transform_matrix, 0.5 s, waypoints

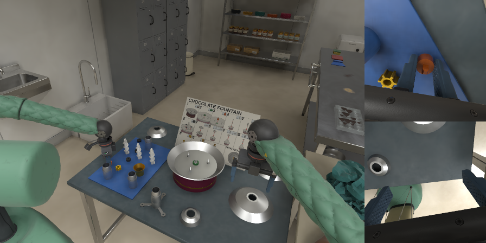R 553 -440 273, 0 0 -100, 0 -100 0, 110. L 667 261 25, 0 0 -100, 77 64 0, 25. Base. Camera -77 -417 885, 79 29 -54, 36 -93 3
right matrix: 1.000 0.000 -0.002 0.553 0.000 -1.000 0.000 -0.440 -0.002 0.000 -1.000 0.273; gripper: 0.110
left matrix: -0.637 0.771 0.004 0.667 0.771 0.637 -0.002 0.261 -0.004 0.002 -1.000 0.025; gripper: 0.025
base: 0.000 0.000 0.000

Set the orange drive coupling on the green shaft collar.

right matrix: 1.000 0.000 -0.001 0.552 0.000 -1.000 -0.001 -0.440 -0.001 0.001 -1.000 0.274
left matrix: -0.644 0.765 0.001 0.668 0.765 0.644 0.000 0.254 -0.001 0.001 -1.000 0.044; gripper: 0.000
base: 0.000 0.000 -0.001
